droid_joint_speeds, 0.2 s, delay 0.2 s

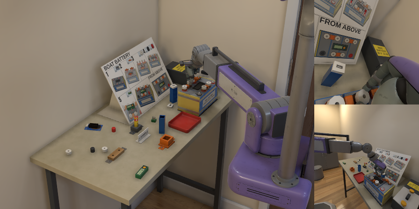R joints 43 89 114 -6 -52 10, 564 -486 133, 0 0 -100, 63 -78 0, 3, tips 15 31 122, 16 64 122, 7 33 70, -8 29 64, -17 31 56. Torso joints 697. Base. Camera -220 1504 1245, 37 -78 -50, -90 -44 0

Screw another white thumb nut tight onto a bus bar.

[0.32, 0.04, 0.042, 1.55, -0.20, -2.55, 0.95, -0.005, -0.020, 0.005, 0.000, 0.021, 0.005, 0.000, 0.000, 0.000, 0.001, -0.001, 0.010, 0.000, 0.000, 0.000, 0.000, 0.000, 0.000, 0.00]
